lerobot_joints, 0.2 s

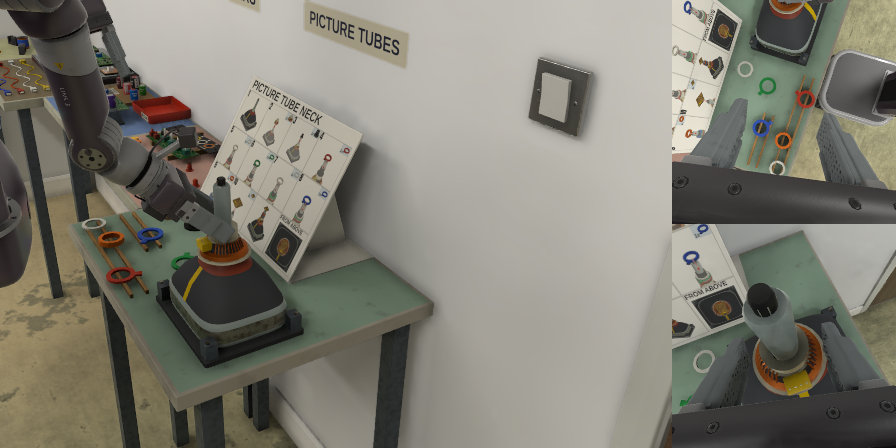R joints -47 12 82 68 77 -41 156, 430 -2 186, 72 -17 -67, -23 -97 0, 69. L joints 32 10 6 130 40 44 33, 347 251 367, 20 -40 -89, -98 -14 -15, 67. Torso joints 810. Base. Camera 33 -895 690, 51 73 -46, 83 -56 3
{"right_j1.pos": -47.2, "right_j2.pos": 12.2, "right_j3.pos": 81.7, "right_j4.pos": 68.2, "right_j5.pos": 77.3, "right_j6.pos": -41.5, "right_j7.pos": 156.2, "right_grip.pos": 73, "left_j1.pos": 32.0, "left_j2.pos": 10.3, "left_j3.pos": 5.8, "left_j4.pos": 129.8, "left_j5.pos": 39.6, "left_j6.pos": 44.3, "left_j7.pos": 32.8, "left_grip.pos": 71, "t1.pos": 809.6, "forward.pos": 0.0, "left.pos": 0.0, "turn_left.pos": 0.0}

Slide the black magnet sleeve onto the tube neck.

{"right_j1.pos": -52.3, "right_j2.pos": 9.7, "right_j3.pos": 80.5, "right_j4.pos": 72.6, "right_j5.pos": 86.0, "right_j6.pos": -44.4, "right_j7.pos": 156.6, "right_grip.pos": 73, "left_j1.pos": 32.8, "left_j2.pos": 16.2, "left_j3.pos": 9.3, "left_j4.pos": 126.8, "left_j5.pos": 47.9, "left_j6.pos": 39.7, "left_j7.pos": 28.3, "left_grip.pos": 49, "t1.pos": 809.5, "forward.pos": 0.0, "left.pos": 0.1, "turn_left.pos": 0.0}
